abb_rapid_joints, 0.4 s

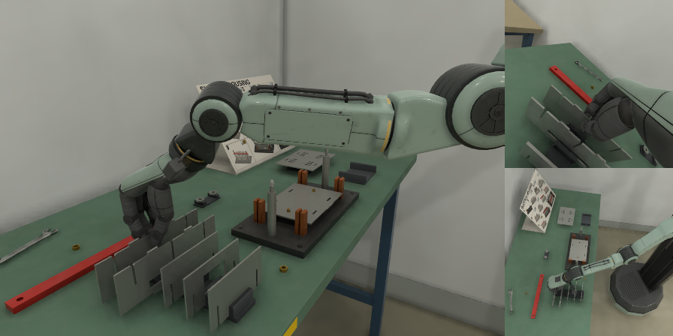R joints 1 41 54 -14 -57 21, 853 -34 74, 5 -2 -100, 95 -32 5, 0, tips 20 49 148, 27 67 150, 6 64 149, -16 61 145. Torso joints 692. Base. Camera 623 490 390, 10 -94 -33, -100 -10 -2
MoveAbsJ [0.8,41.3,53.7,-13.8,-57.3,21.5], vmax, fine, tool0;
g_MoveTo 0.0;
Set_thumb [20.0,49.3,147.7];
Set_index [26.6,66.8,149.7];
Set_middle [5.7,64.2,149.0];
Set_ring [-16.3,60.9,145.3];
Set_torso [691.5];
Set_base [0.0,0.0,0.0];

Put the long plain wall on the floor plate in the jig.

MoveAbsJ [4.1,37.1,69.9,-10.2,-68.3,15.2], vmax, fine, tool0;
Set_thumb [22.7,70.9,138.4];
Set_index [26.2,52.4,143.9];
Set_middle [6.0,59.5,146.6];
Set_ring [-16.2,58.7,144.3];
